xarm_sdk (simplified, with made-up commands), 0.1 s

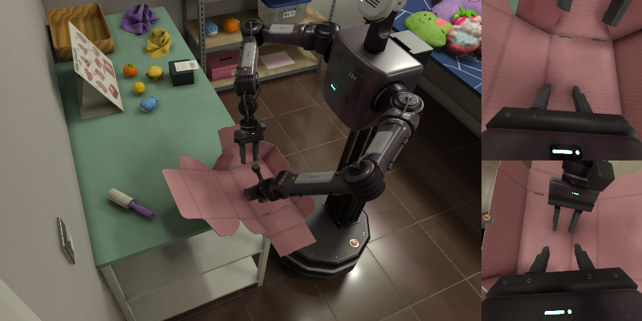R 458 -41 895, 15 50 -85, 95 18 27, 50. L 476 39 798, 3 -62 -79, -100 -5 0, 43. Base. Camera 925 847 2015, -29 -60 -75, -92 39 4
right.set_servo_cartesian([457.6, -40.7, 894.5, 162.5, -26.8, 108.9])
right.set_gripper_position(384)
left.set_servo_cartesian([475.8, 39.5, 798.3, -179.8, -38.1, -87.4])
left.set_gripper_position(332)
base.move(0.0, 0.0, 0.0)

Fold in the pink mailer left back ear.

right.set_servo_cartesian([470.4, -30.9, 845.8, 176.1, -27.5, 97.4])
left.set_servo_cartesian([472.1, 41.1, 787.9, -180.3, -37.3, -87.0])
left.set_gripper_position(336)
base.move(0.1, 0.2, 0.0)
